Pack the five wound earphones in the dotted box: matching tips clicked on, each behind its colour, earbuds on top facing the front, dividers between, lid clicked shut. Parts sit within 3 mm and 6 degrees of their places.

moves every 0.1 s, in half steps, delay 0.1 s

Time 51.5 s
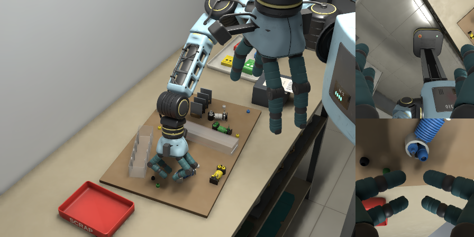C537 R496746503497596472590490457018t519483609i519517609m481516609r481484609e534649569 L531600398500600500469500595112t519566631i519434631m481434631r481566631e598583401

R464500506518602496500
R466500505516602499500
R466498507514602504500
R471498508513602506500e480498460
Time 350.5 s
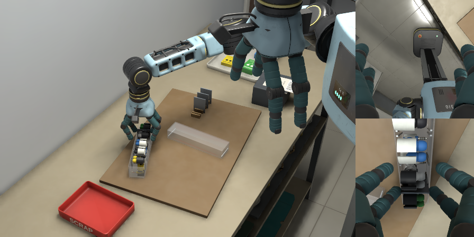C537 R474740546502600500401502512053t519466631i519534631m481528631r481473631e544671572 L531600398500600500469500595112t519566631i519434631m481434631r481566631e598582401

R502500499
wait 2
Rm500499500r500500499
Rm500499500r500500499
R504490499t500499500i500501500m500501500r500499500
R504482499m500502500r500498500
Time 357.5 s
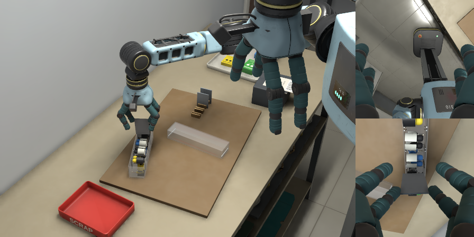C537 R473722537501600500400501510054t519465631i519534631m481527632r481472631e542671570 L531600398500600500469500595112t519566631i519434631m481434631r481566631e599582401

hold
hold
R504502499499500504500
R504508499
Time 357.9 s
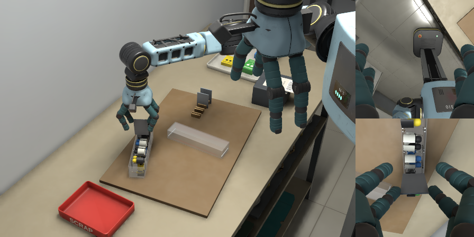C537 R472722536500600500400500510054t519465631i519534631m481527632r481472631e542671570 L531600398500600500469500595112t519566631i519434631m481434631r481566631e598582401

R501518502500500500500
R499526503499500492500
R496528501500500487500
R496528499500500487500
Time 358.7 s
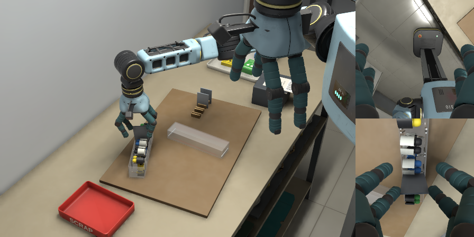C537 R471729537506600499401506510054t519465631i519534631m481527632r481472631e540673566 L531600398500600500469500595112t519566631i519434631m481434631r481566631e598582401

R502500499501500502500
R502500499501500504500
R504500499501500510500
R508500499503500514500
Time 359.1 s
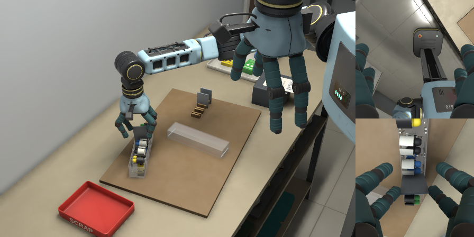C537 R471729537505600500401505510054t519465631i519534631m481527632r481472631e540673565 L531600398500600500469500595112t519566631i519434631m481434631r481566631e598582401

R510502499501500516500
R510504499501500515500e515496525
R508508497
R506508498
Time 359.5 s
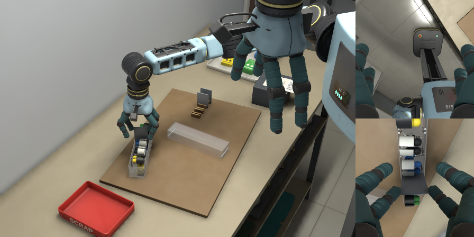C537 R472730537497600501401497510054t519465631i519534631m481527632r481472631e543673569 L531600398500600500469500595112t519566631i519434631m481434631r481566631e598582401

hold
hold
R502500499
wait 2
R502510499
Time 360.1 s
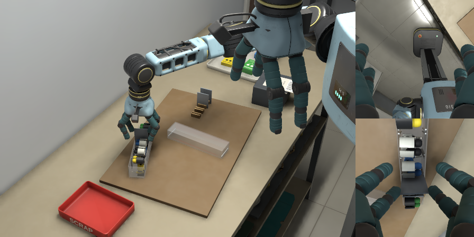C537 R472731537496600500401496510054t519465631i519534631m481527632r481472631e544673571 L531600398500600500469500595112t519566631i519434631m481434631r481566631e598582401

R504522499
R504538499
R504546499
R502542499
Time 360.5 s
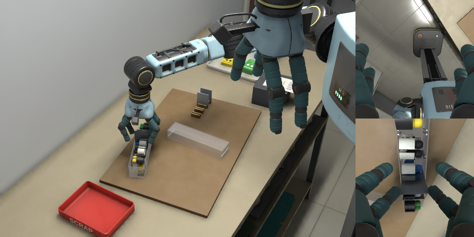C537 R473734537496600500401496510054t519465631i519534631m481527632r481472631e544674570 L531600398500600500469500595112t519566631i519434631m481434631r481566631e598582401

R502530499
R502516499
hold
hold
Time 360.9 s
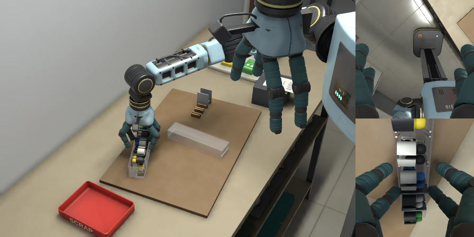C537 R472740537496600500401496510054t519465631i519534631m481526632r481472631e544675569 L531600398500600500469500595112t519566631i519434631m481434631r481566631e598582401

hold
R502500499m500500499r500501500
R502498499
R502492499t500499500i500501500m500501500r500499500
R503482501t500498500i500502500m500502500r500498500
R508466506500502500500t500501500i500501500
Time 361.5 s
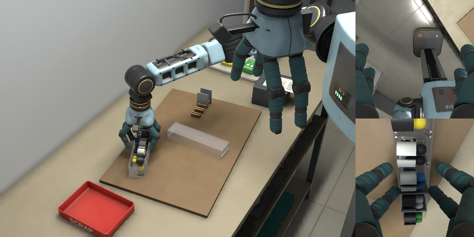C537 R472740537496600500401496510054t519465631i519535631m481528632r481471631e544676569 L531600398500600500469500595112t519566631i519434631m481434631r481566631e598582401

R516452516i500499500
R536454539500506500500i500499500m500505500r500495500
R555462564499510498500m500507499
R577478590499514498500m500506499
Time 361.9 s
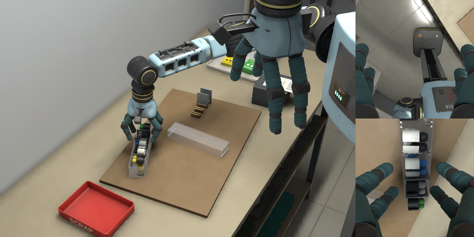C537 R475734540495600501401495511053t519465631i519535631m481531632r481468631e546673573 L531600398500600500469500595112t519566631i519434631m481434631r481566631e598582401

R589488609499518498500m500503499
R598494617499518496500
R601496620499518496500
R603494619499518496500
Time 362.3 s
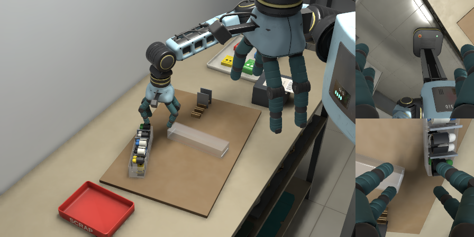C537 R489732557496600500402496521053t519466631i519535631m481535631r481465631e557663587 L531600398500600500469500595112t519566631i519434631m481434631r481566631e598583401

R602494618499520496500e545320534
R603494619499520496500
R602496622499520496500
R600500623499520496500
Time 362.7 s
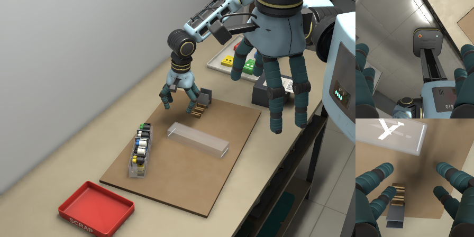C537 R504732575497600500405497530053t519466631i519535631m481535631r481465631e565636595 L531600398500600500469500595112t519566631i519434631m481434631r481566631e598583401

R594506616499520496500
R576522595501516497500
R556538568501512497500
R534544539
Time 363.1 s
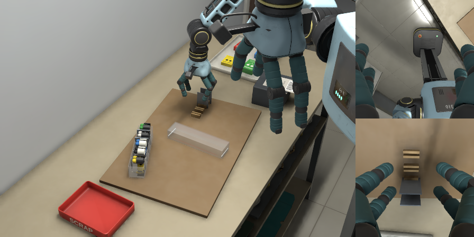C537 R518734592499600500408499539053t519466631i519535631m481535631r481465631e570622594 L531600398500600500469500595112t519566631i519434631m481434631r481566631e598583401

R518542517
R508528506
hold
hold
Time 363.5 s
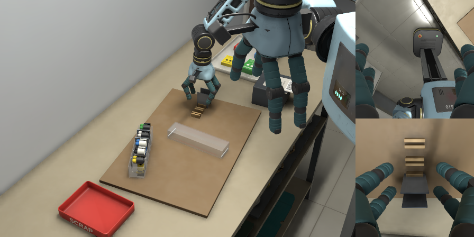C537 R521740596500600500409500541053t519466631i519535631m481535631r481465631e569625594 L531600398500600500469500595112t519566631i519434631m481434631r481566631e598583401

hold
hold
hold
Rm500492500r500508500
hold
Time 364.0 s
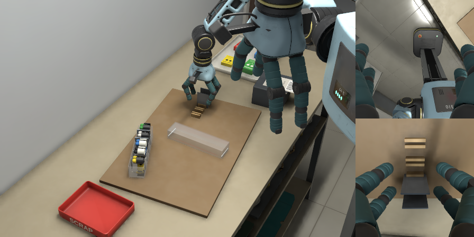C537 R521741596500600500409500541053t519466631i519535631m481535631r481465631e569626595 L531600398500600500469500595112t519566631i519434631m481434631r481566631e598583401

hold
hold
Rm500498500
Rm500497500r500503499
